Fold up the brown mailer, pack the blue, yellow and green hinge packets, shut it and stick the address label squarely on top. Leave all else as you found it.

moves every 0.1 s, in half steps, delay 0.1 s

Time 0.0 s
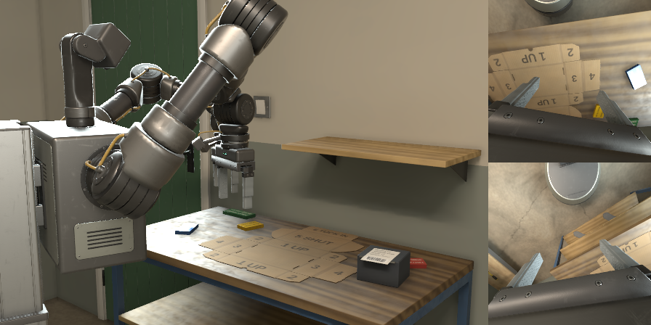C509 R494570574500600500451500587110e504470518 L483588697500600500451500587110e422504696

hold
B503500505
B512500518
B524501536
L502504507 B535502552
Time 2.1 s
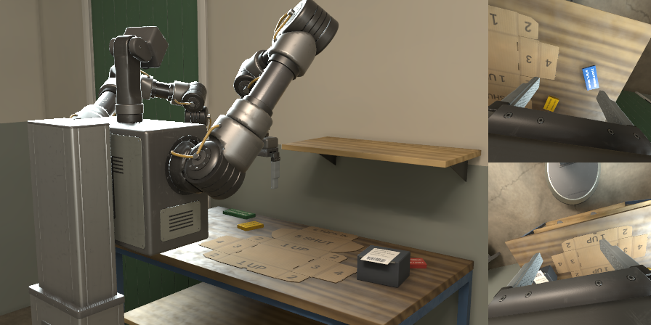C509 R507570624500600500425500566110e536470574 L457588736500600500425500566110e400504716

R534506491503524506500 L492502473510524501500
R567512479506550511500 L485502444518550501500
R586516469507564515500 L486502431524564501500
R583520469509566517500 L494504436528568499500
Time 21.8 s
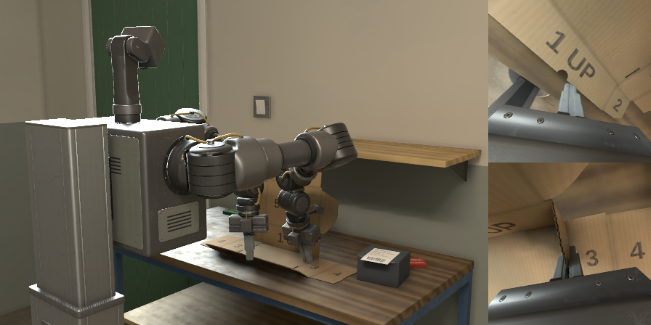C509 R547639671523594527576500435003e556542607 L503630655505599487598493484000e454537697

L516496515
hold
hold
L500494494510512496500
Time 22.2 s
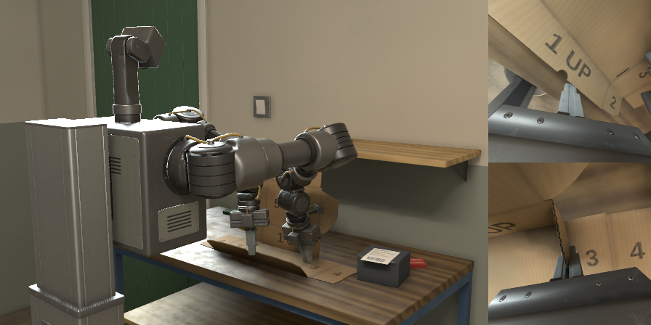C509 R547639671523594527576500436003e556542607 L504628656507599487598491483000e454537698

L490488482521524492500
L479502488528534491500
L468526505532538492500
L462540519535538492500
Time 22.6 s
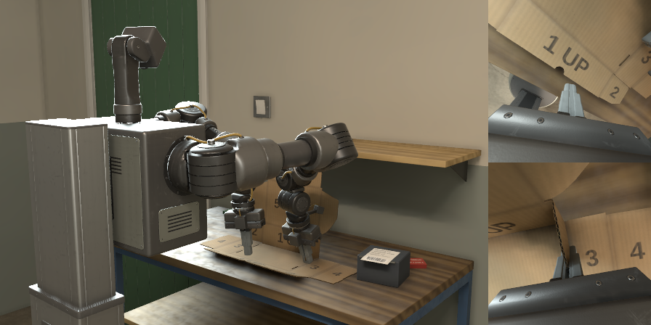C509 R547639671523594527576500436003e556542607 L499629654511599504592491461000e457533694

L464544521535538492500
L464544521534538494500
L469540523531536491500e523516473
L492524531520522488500e507510493
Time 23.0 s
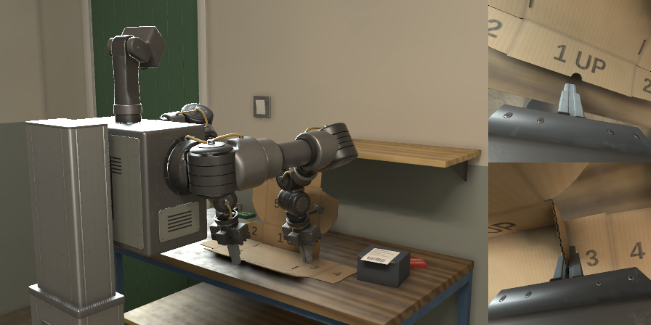C509 R547639671523594527577500436003e556542607 L490638658523594525576498435000e462536688

L514504538508508483500e489500514
L526480539501500479500
L529464536498500476500
L538458542498498482500
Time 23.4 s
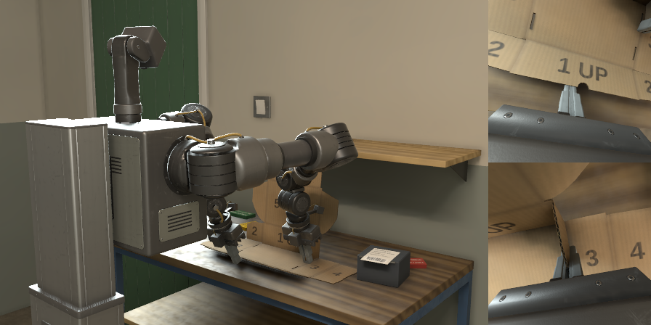C509 R547639671523594527576500436003e556542607 L494634664536590526574489434000e458534693

L543462547497498494500
L549472553496500502500
L554484557493500504500
L554500560493500504500
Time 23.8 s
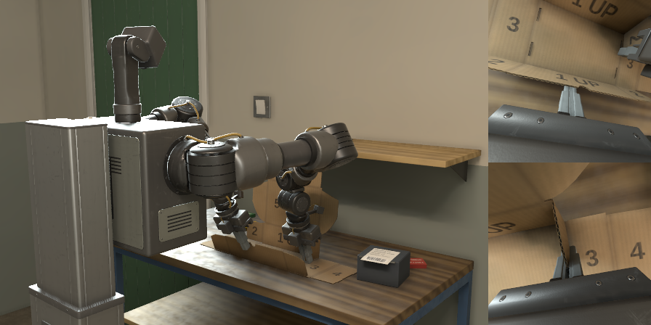C509 R547639671523594527576500435003e556542607 L502627673537590523574486434000e450530700

L552516558494500506500
L546532550496500504500e493524510
L532536539494500503500e495524509
L490508516492500500500e472502523
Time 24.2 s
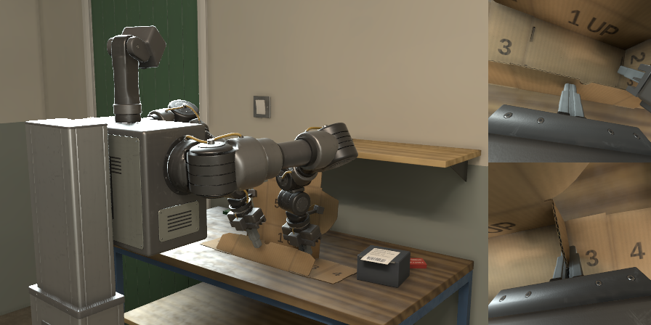C509 R547639671523594527576500435003e556542607 L510632682535592520574486434000e448534703

L446478495489500497500e446480539
L415476493484502496500e420478554
L402486498479502496500e404492560
L398502508476504499500e381506566
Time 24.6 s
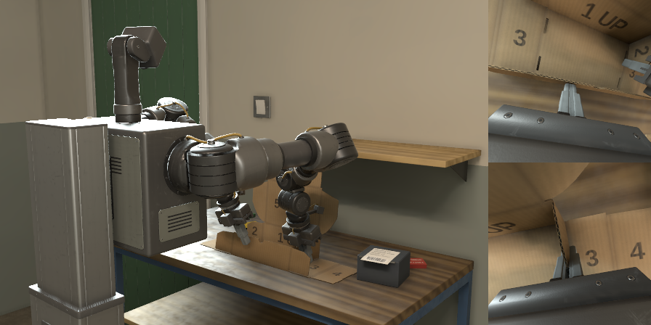C509 R547639671523594527576500436003e556542607 L494627681538592510573477435000e433531713

L400516518475504501500
L409520537476504502500
L426518554480504503500
L467514566486504503500
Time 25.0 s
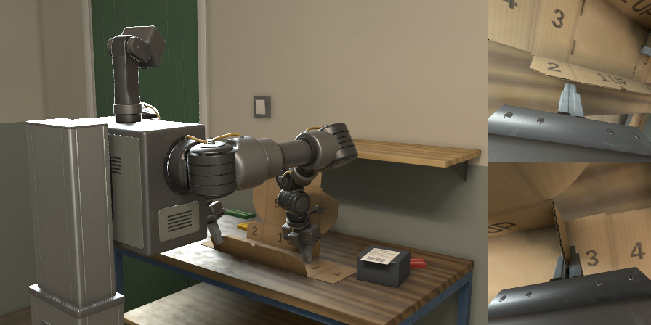C509 R547639671523594527577500436003e556542607 L473630689537593493571467437000e406536724

L511510569
L544506564496502502500e507498498
L560504553
L573502534500500500500
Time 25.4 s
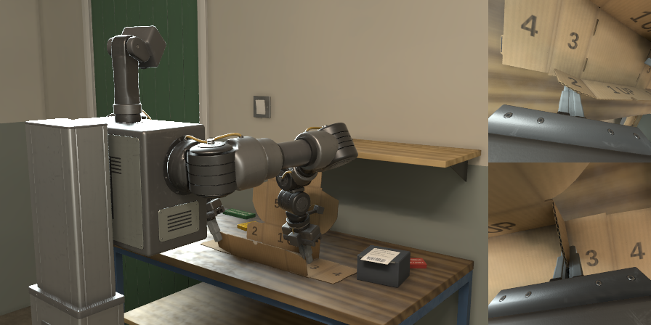C509 R547639671523594527576500436003e556542607 L480630699537593490570466437000e404536724

L578504511
L575502486
L567504465
L553504451
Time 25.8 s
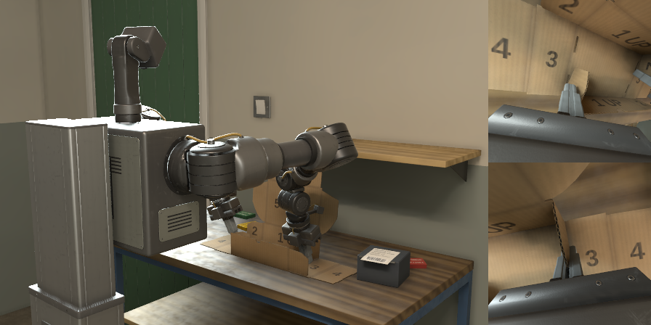C509 R547639671523594527576500436003e556542607 L494630697536593491570466437000e417537721

L536504443e549496481
L516504443e532496487
L506504448e524498490
L501504467
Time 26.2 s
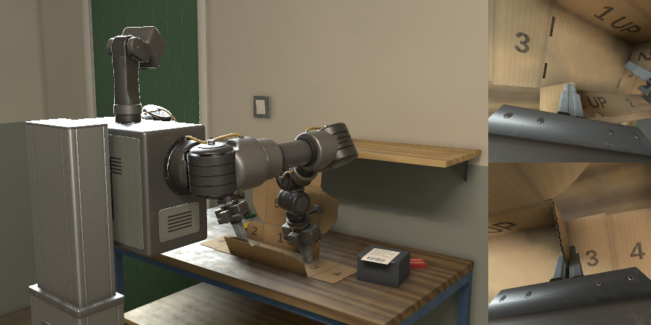C509 R547639671523594527576500436003e556542607 L498630683537592491570466437000e425537718

hold
hold
hold
hold
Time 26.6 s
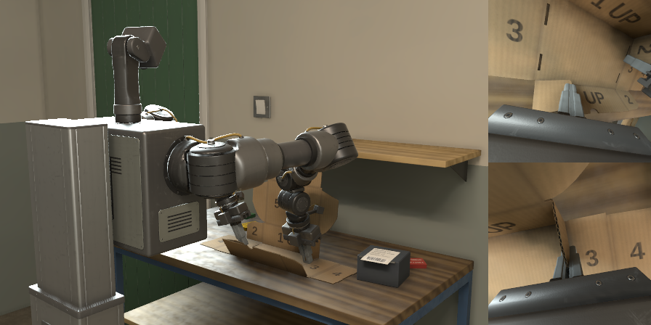C509 R547639671523594527576500436003e556542607 L498630683537592491570466437000e426537717

L506468514504498498500
L506434528511496494500
L504430551518492490500
L500454572522492488500
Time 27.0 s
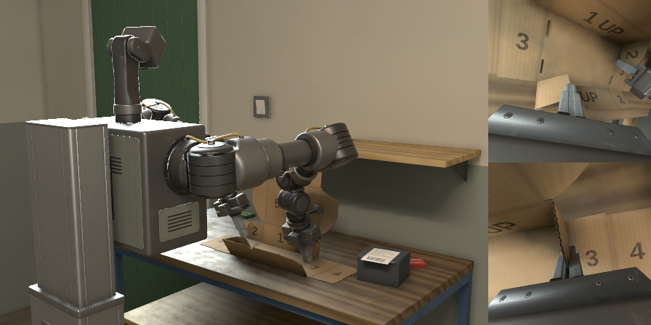C509 R547639671523594527576500436003e556542607 L498620688541591499570468437000e423529718

L498480595528490485500
L495500606529490484500e462498514
L495508612532490484500e459514516
L498510612532490484500e459524516
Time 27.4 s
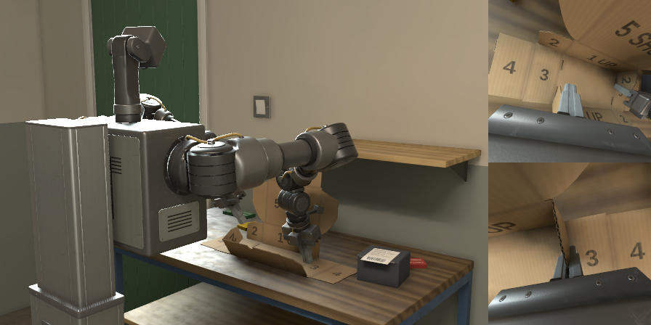C509 R547639671523594527576500436003e556542607 L496617708551584521572473435000e414529721

L513514604527492487500e475530512
L530516598521494490500e492526506
L543518591515494493500
L547524581513496495500
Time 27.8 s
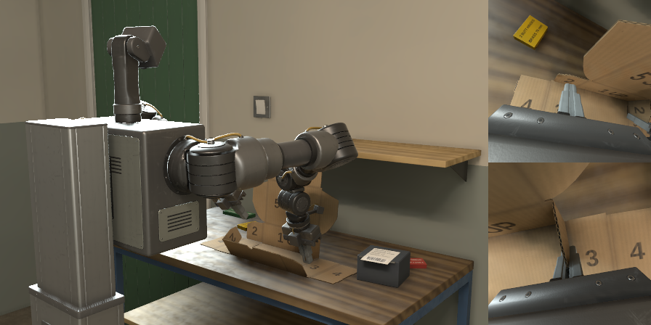C509 R547639671523594527576500436003e556541607 L500619729555575537573478435000e412534722

L542544560
L529560531
L503552486492502503500
L479532452483504506500
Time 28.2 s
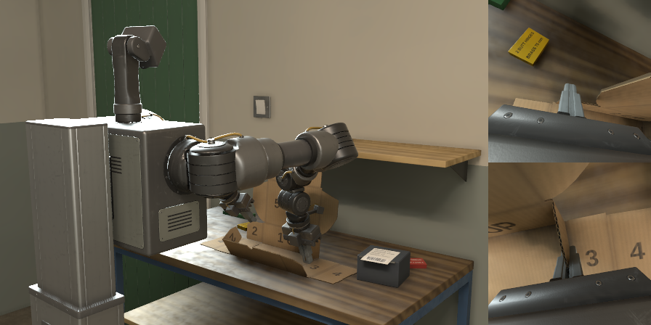C509 R547639671523594527576500436003e556541607 L505627735556574539573479435000e415542722

L477522428479506508500e494494503
L489526422479506508500e507496498
L503518425480504503500
L510514426482504502500
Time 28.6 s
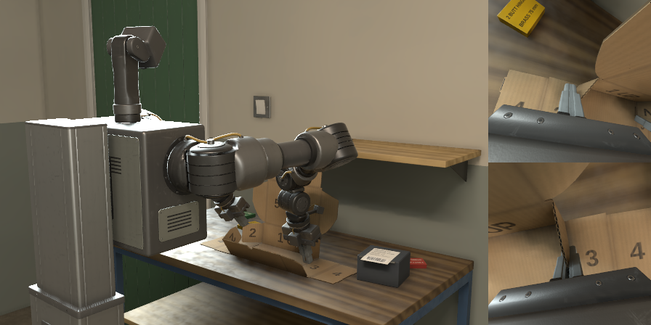C509 R547639671523594527576500436003e556542607 L501629720554580526572472436000e414541722

L530510434486504500500
L548506447490502499500
L561504462494500497500
L563504477497500497500
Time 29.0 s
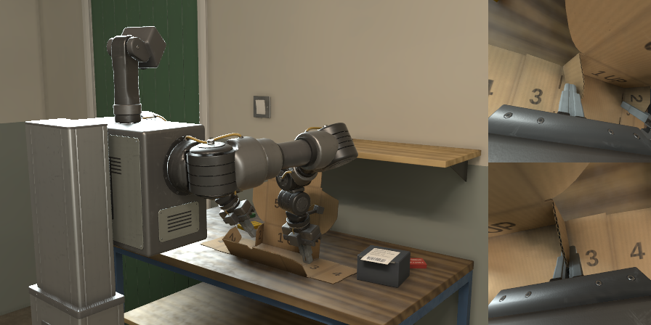C509 R547639671523594527576500436003e556542607 L509630708556581520571467438000e422543719

L564502494500500497500e550500479
L558500503501500499500e545498479
L537500505
L517504505
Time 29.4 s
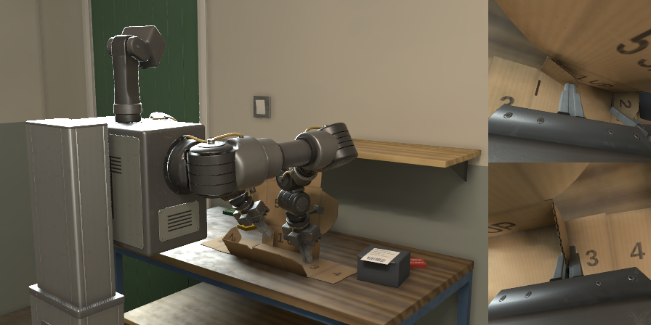C509 R547639671523594527576500436003e556542607 L520630707557580520570466437000e431543715

hold
hold
hold
hold
L491470497492496503500
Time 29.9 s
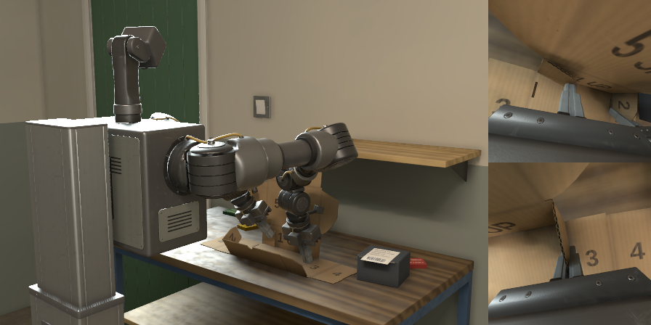C509 R547639671523594527576500436003e556542607 L520630707557580520570466437000e431543715

L474438492482488507500
L451436502475478512500
L424460521472466518500
L405484542471456522500e447464518
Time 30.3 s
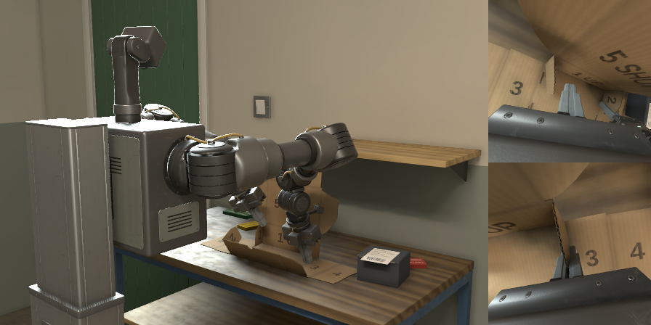C509 R547639671523594527577500436003e556542607 L507617708546587515583463458000e424534718

L394502556471450525500e444474518
L391518562474448527500e452488515
L394530564479448530500e465496511
L402544564484450531500e479508508
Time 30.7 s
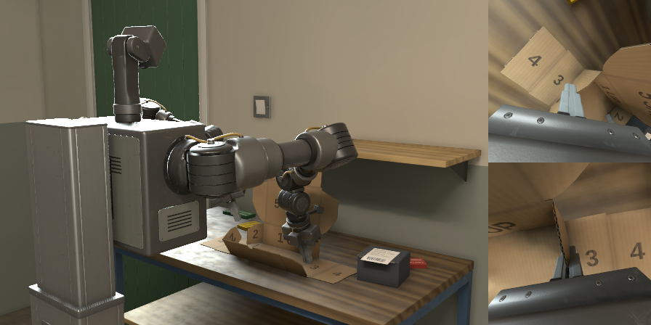C509 R547639671523594527577500436003e556542607 L487620718527595513596474492000e413531721

L409556563488452533500e493518504
L416564561491454533500e507526501
L426568557494460530500
L454570536495474520500
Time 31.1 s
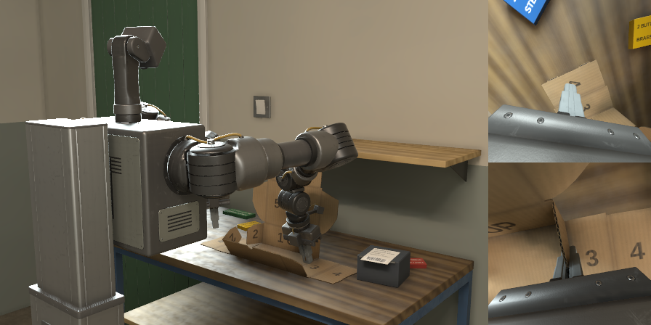C509 R547639671523594527577500436003e556542607 L468631730502599511597495525000e413536722

L482568516499486510500
L503548503
L511524497
L515508493
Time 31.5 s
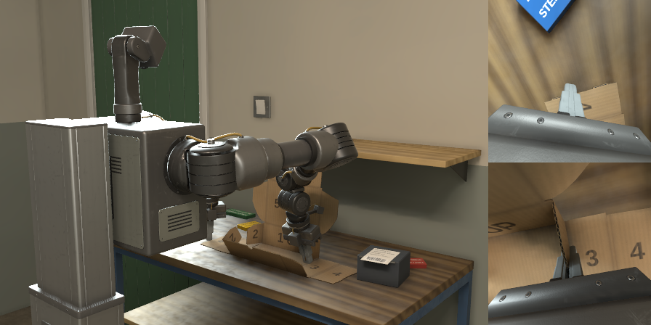C509 R547639671523594527577500436003e556542607 L466641732497599510595499532000e416542721

L520506488
L520506488497502500500
L518504490
L517500491
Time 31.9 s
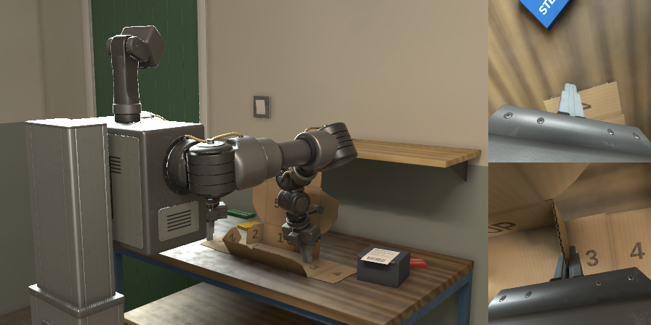C509 R547639671523594527577500436003e556542607 L466640731496599511595500532000e418542721

L518496493
L520490491493502493500
L521486490488502489500
L525480488481502479500
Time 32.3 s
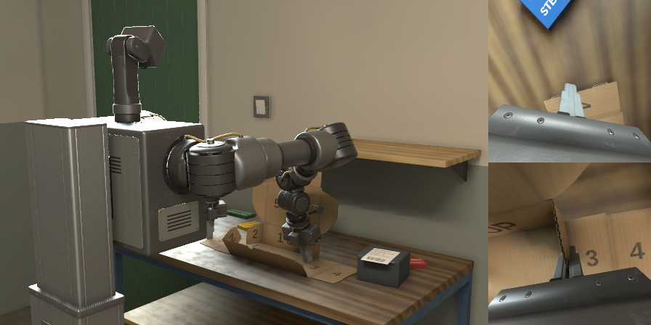C509 R547639671523594527577500436003e556542607 L466639731498600509595499532000e416541722

L528474485474502472500
L532470481471502467500
L536470477471502467500
L542476474471504467500
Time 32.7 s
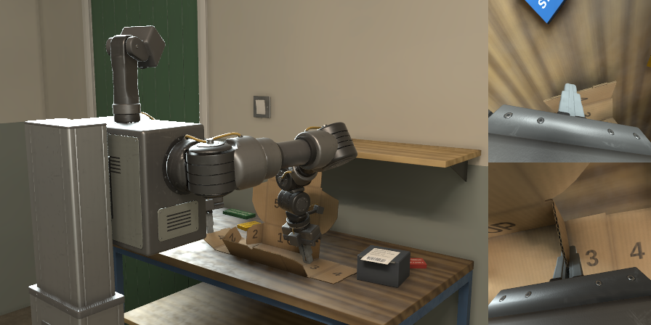C509 R547639671523594527577500436003e556542607 L468632729517598492593487534000e402541725

L543482472472504468500e453514508
L542488471471502469500
L536486477474500472500
L535488475483500481500
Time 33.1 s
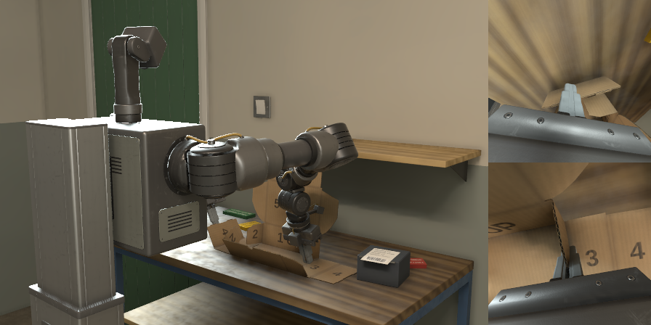C509 R547639671523594527577500436003e556542607 L475628723537589474589474536000e394545726

L535490475491500489500
R499538499 L528494482
hold
hold
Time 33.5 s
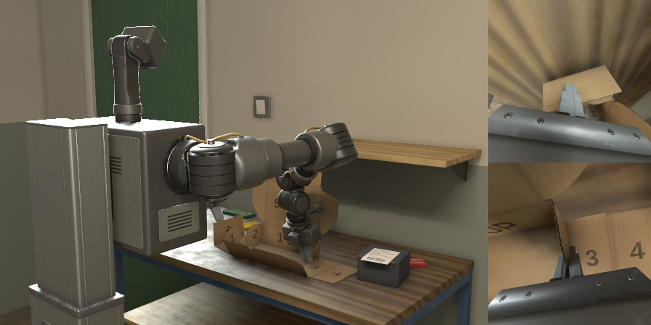C509 R547639671523594527577500436003e556542607 L480626719541587471588471537000e394546726

R499538499 L506506503
hold
L503502506497498500514
L482490522487488499500
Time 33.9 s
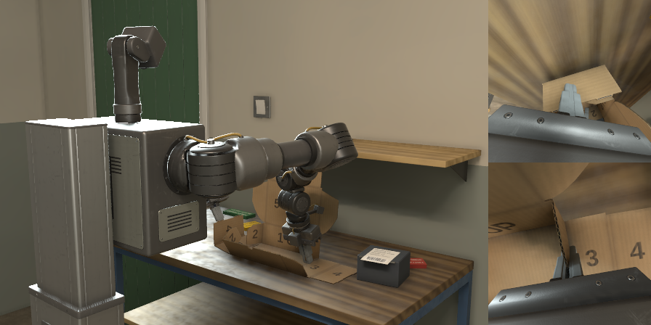C509 R547639671523594527577500436003e556542607 L479625720541586471588471538000e393546726

L460480539474478498530
L444498546469472498500
L441526538470470499522
L447546524470470502500
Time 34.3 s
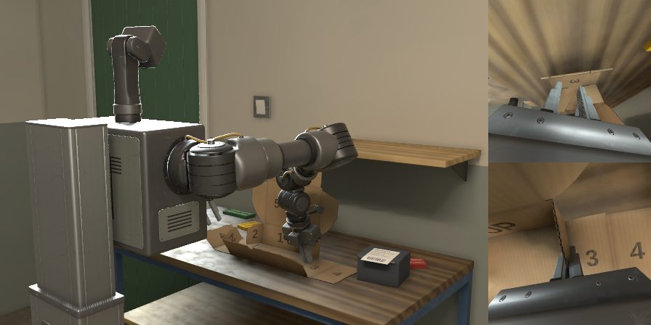C509 R547639671523594527577500436003e556542607 L468625727549579463578479558044e381549726

L458556509470472505521
L477560492472474506500
L497558475476478508525
L515536456482488505500e497526494
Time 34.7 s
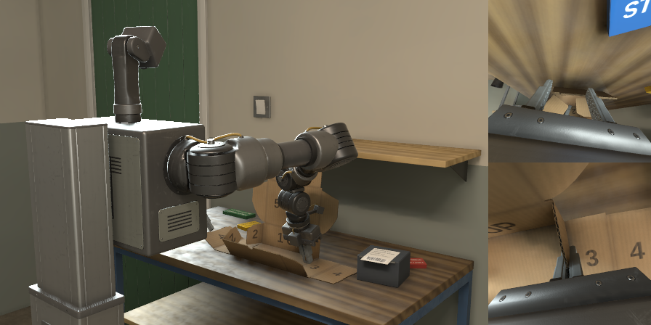C509 R547639671523594527577500436003e556542607 L462636725553573458566495575078e375559724

L526512444490496499526e494514497
L531494441497498497500
L533486446500498497510
L533474454501498499500
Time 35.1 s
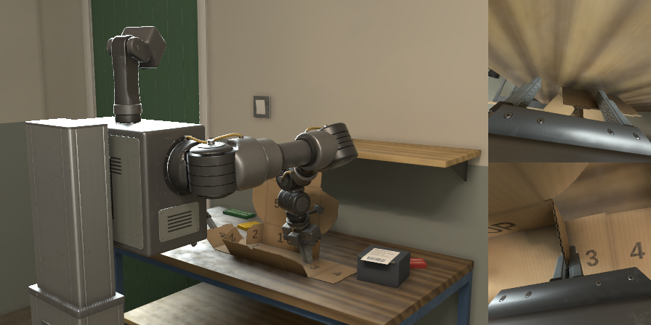C509 R547639671523594527577500436003e556542607 L467635714556571458563496577110e373561724

L534468453503500503500
L535458464511496505500
L538458467518490504500
L542468465526486502500
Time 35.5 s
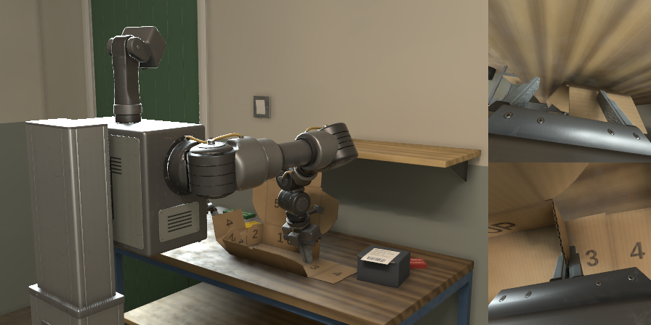C509 R547639671523594527577500436003e556542607 L473627704556575466560491579110e375557725

L547478462528484499500
L552488461530484498500e557488504
L554496461530486498500
L553502465525488499500
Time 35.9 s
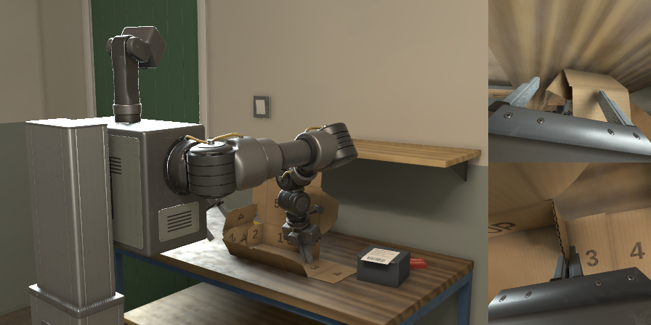C509 R547639671523594527577500436003e556542607 L483622695560580490550473582110e385555726

L552506472521490501500
L548506496514496505500
L547506520506500508500
L546506536502502510500
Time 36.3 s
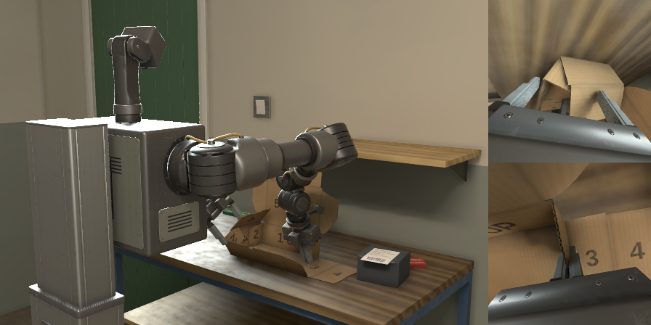C509 R547639671523594527577500436003e556542607 L492622693558581501547465581110e400554725

L546506536500504511500
L546512519502504518500
L542518499505504524500
L535526489512504528500
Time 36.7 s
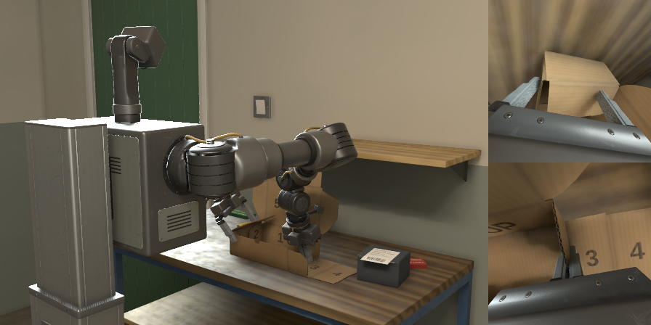C509 R547639671523594527576500436003e556542607 L499623696548587502553469579110e413550722

L528536488518502531500e609476458
L520546494522500532500e604482458
L506548500522504529500e585490457
L479536508519524524500e535496481
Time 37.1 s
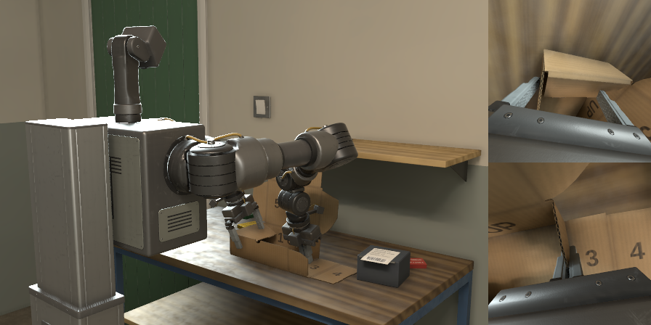C509 R547639671523594527576500436003e556542607 L502630694528594517563469571110e433546714

L458524515516546518500e487494510
L458520523514558514500e468496519
L475516532513560512500e471494516
L488514536513560512500e475492512
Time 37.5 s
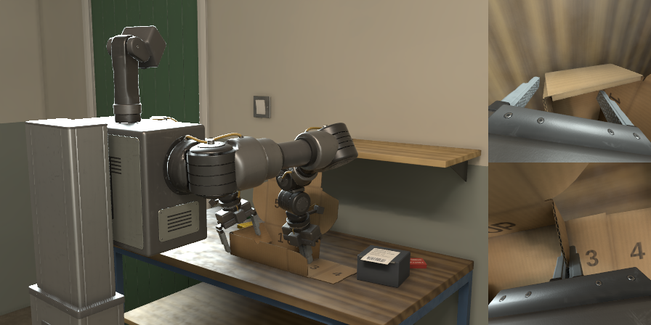C509 R547639671523594527576500436003e556542607 L496632697527595516586469540110e430545716

Re496522504 L492512537513558510484e478490512
L499510535517558508500
L511506535519558507473
L518504534521558507500
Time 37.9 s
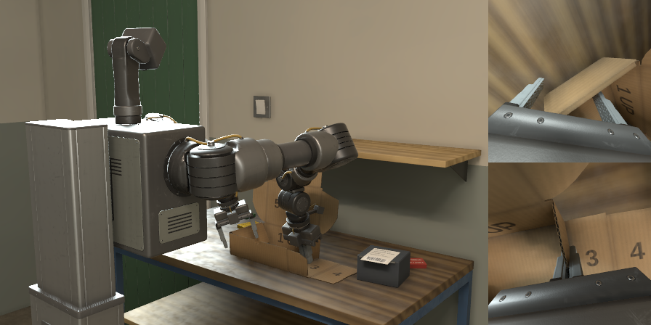C509 R547639671523594527576500436003e556542607 L496633703529594517596471497081e427543717

L520504534523558505479
L527502526526556505500
L529498519527552507471
L530496512530548506500e528480485
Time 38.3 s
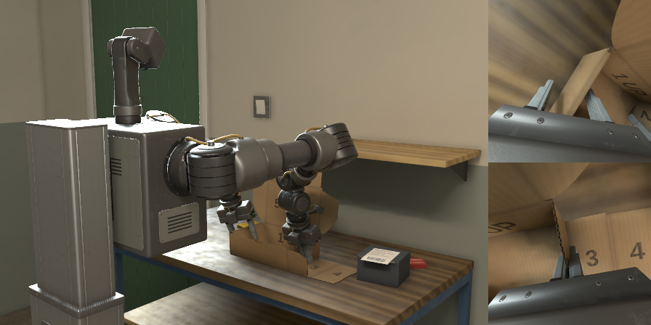C509 R547639671523594527576500436003e556542607 L501632708533592522585481450040e429541716

L529496511530542506473e531476482
L519502510527528507500e531486482
L509510508524514507483
L504516510517504505500
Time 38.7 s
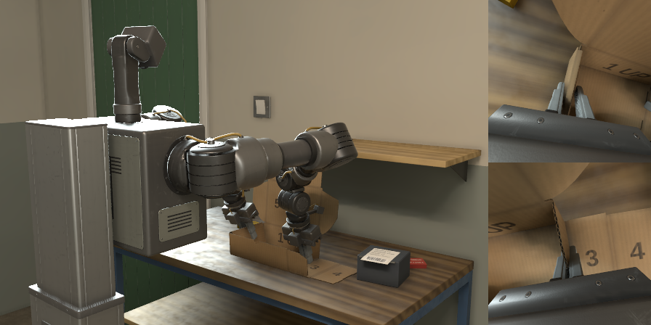C509 R547639671523594527576500436003e556542607 L502632709533588534575497434010e435537713

R497536500497498503510 L504520510510500504500
R497528500497500503507 L503532508504500501500
R497518500499500501517 L503542508
R497510500500502500500 L502550507
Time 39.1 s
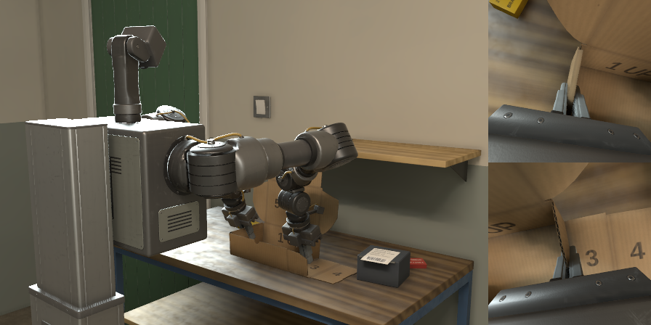C509 R547639670523594527576500435013e556541607 L503634710533587537574500433010e437539712

R497502503500504500500 L502550504
R497500506 L501548501499498501500
L503556503
L503554503
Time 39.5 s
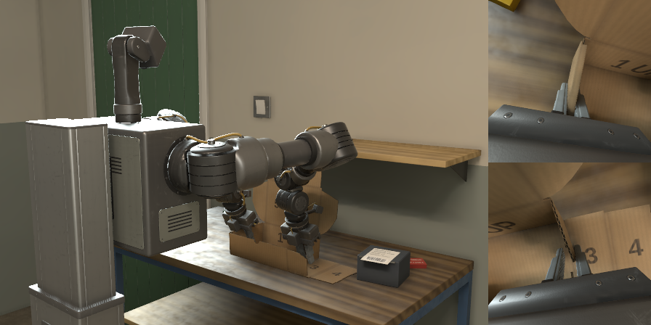C509 R546639670524593527575500434020e555541607 L502637710531588535574500433010e437541711

hold
hold
hold
hold
